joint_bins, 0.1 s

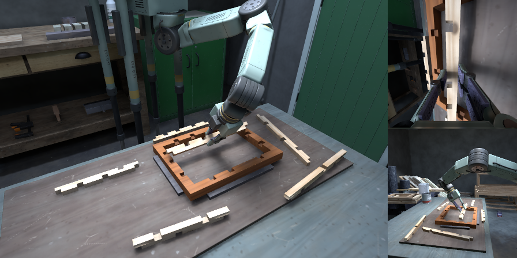R joints -20 110 112 92 46 91 -135, 612 -171 79, -52 13 -85, 82 -21 -53, 23. Torso joints 582. Base. Camera 1028 -672 538, -59 59 -55, 71 71 0

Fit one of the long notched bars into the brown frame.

128 127 129 128 129 127 128 0 128 128 128 128
